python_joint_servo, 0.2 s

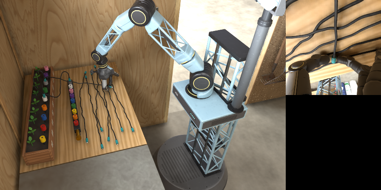R joints 30 40 -13 106 8 44 75, 514 -403 887, -15 6 -99, -53 -85 3, 19, tips 0 -22 156, 30 125 157, 0 21 160, -30 124 158. Torso joints 514. Base. Camera 823 1014 2073, -28 -70 -66, -93 36 2
arm.servo_j([0.527, 0.698, -0.230, 1.846, 0.137, 0.767, 1.309])
arm.gripper.move(0.019)
arm.move_thumb(0.000, -0.022, 0.156)
arm.move_index(0.030, 0.125, 0.157)
arm.move_middle(0.000, 0.021, 0.160)
arm.move_ring(-0.030, 0.124, 0.158)
torso.move(0.514)
base.move(0.000, 0.000, 0.000)

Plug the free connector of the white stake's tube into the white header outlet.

arm.servo_j([0.527, 0.709, -0.231, 1.844, 0.137, 0.759, 1.311])
arm.gripper.move(0.017)
arm.move_thumb(0.000, -0.023, 0.158)
arm.move_middle(0.000, 0.017, 0.160)
arm.move_ring(-0.030, 0.125, 0.157)
